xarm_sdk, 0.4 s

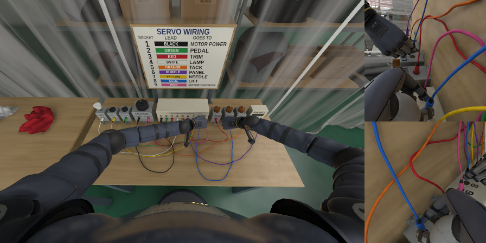R 579 -305 45, 69 -32 -64, 2 90 -43, 3, tips 14 33 124, 16 58 126, 7 44 66, -10 42 59, -21 40 53. L 580 -112 45, 70 -3 -71, 0 100 -5, 2, tips 13 -34 124, 16 -58 126, 6 -44 66, -10 -42 58, -21 -41 53. Base. Head 0 54. Camera 123 0 699, 58 0 -81, 0 -100 0
right.set_servo_cartesian([579.1, -304.5, 45.0, -146.0, 39.0, -158.0])
right.set_gripper_position(26)
right.move_thumb(13.8, 33.2, 123.8)
right.move_index(16.2, 57.9, 126.1)
right.move_middle(6.8, 44.3, 66.1)
right.move_ring(-9.7, 42.2, 59.0)
right.move_little(-21.3, 40.5, 53.0)
left.set_servo_cartesian([580.4, -112.0, 45.3, -176.0, 44.6, -177.0])
left.set_gripper_position(19)
left.move_thumb(13.5, -33.7, 124.5)
left.move_index(15.7, -57.9, 126.4)
left.move_middle(6.1, -43.8, 66.2)
left.move_ring(-9.7, -42.2, 58.5)
left.move_little(-21.4, -40.8, 53.2)
base.move(0.0, 0.0, 0.0)
head.move(0.0, 54.4)

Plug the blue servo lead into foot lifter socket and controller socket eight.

right.set_servo_cartesian([588.1, -304.0, 45.1, -146.2, 38.6, -159.2])
right.set_gripper_position(0)
right.move_thumb(14.9, 38.8, 123.2)
right.move_index(16.9, 52.4, 124.6)
right.move_middle(6.8, 43.9, 65.7)
right.move_ring(-9.8, 42.2, 59.2)
right.move_little(-21.1, 40.5, 52.8)
left.set_servo_cartesian([588.5, -112.0, 44.9, -176.0, 44.3, -176.1])
left.set_gripper_position(0)
left.move_thumb(14.6, -41.0, 122.4)
left.move_index(16.8, -50.6, 124.2)
left.move_middle(6.1, -43.8, 66.4)
left.move_ring(-9.8, -42.1, 58.4)
left.move_little(-21.2, -41.2, 53.2)
